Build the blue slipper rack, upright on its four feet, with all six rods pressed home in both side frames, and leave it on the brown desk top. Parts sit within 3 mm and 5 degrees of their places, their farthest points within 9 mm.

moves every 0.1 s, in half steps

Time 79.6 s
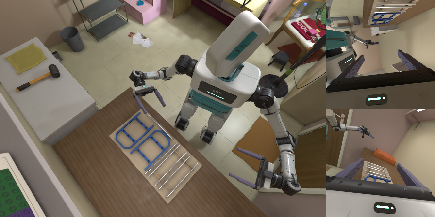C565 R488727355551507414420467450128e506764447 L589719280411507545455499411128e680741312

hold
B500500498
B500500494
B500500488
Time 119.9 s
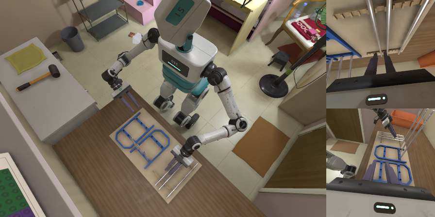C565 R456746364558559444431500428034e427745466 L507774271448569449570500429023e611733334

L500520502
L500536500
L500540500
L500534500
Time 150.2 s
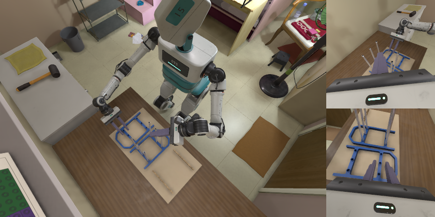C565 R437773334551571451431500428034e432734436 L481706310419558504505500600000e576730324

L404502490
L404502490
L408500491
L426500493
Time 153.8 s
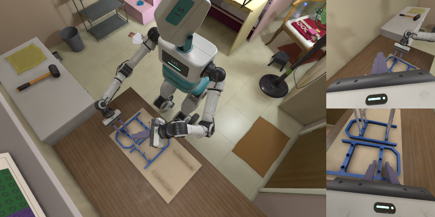C565 R436783333551570451431500428034e434736435 L463703307418557504504500600000e559725324

R500508500 L573462495
L555476497
L528490499
L508498499
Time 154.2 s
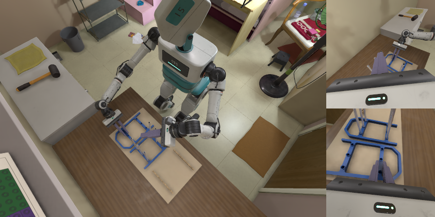C565 R436783333551571451431499428014e434736435 L473698306418557504504500600000e566723322

hold
hold
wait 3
R502500502
hold
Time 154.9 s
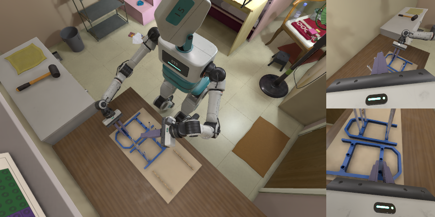C565 R436783333551571451431499428014e434737435 L473698306418557504505500600000e566722322

R502500502
hold
R500500500
hold
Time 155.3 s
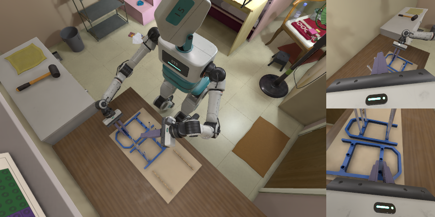C565 R437783334551571451431500428014e434737435 L473698306418557504505500600000e566722322

R500492500 L502492500500502498500
R500482500 L500484500499506496500
R496468500495500505500 L497472496499508494500
R494456499489500511500 L495464489499512490500
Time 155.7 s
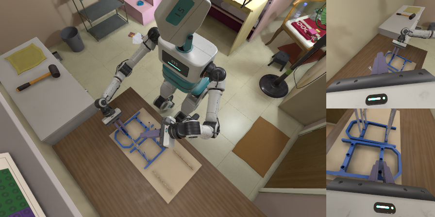C565 R436778333548571449431495428014e432737437 L473694305421560508510500600000e563717321

R492450501482500516500 L493460479497516488500
R490446503477498519500e489518539 L488462466496518485500
R490446503475498523500 L487472462497516488500
R490446501475500525500 L487484462497514490500
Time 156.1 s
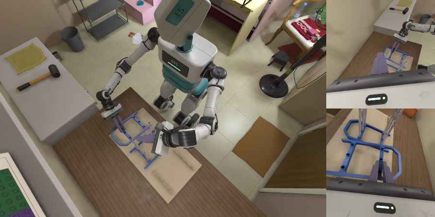C565 R434766334537568437434471431014e430740445 L471687298429568517523500597000e555699320

R490446501475500525500 L490494469497508492500
R490446501475500525500 L493500479499504496500
R490446501475500525500 L496502487498502498500
R490446501475498525500
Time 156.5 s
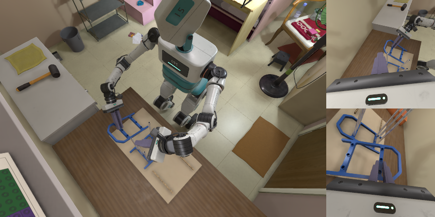C565 R431754334523560424442446439014e427742454 L469686294432571519527500596000e551690322

R490452501475498525500
R490456501475500525500
R490460501475500525500
R490462501473500525500
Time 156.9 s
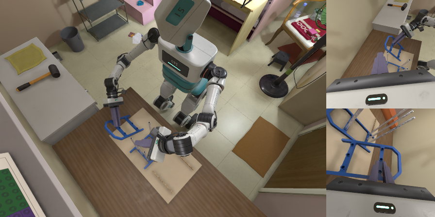C565 R429744334513547413455425452014e427743460 L469686294432571519527500596000e551690322

R490466503473500525500
R492468503475500525500
R492466501475500525500e511518522
R492466501475498525500e512516520
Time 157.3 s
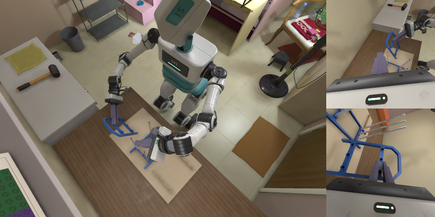C565 R427738335506533406469411467014e428747467 L469686294432571519527500596000e551691322

R492466501475498525500
R492466501475500525500
R496466500475502525500
R502464500474500527500
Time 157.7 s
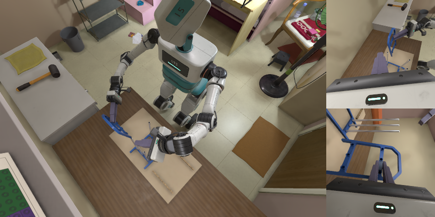C565 R426729335501512401491401488014e430750471 L469686294432571519527500596000e551691321

R506460499474500527500
R508460497475500525500
R510460497473500525500
R510460497473500525500
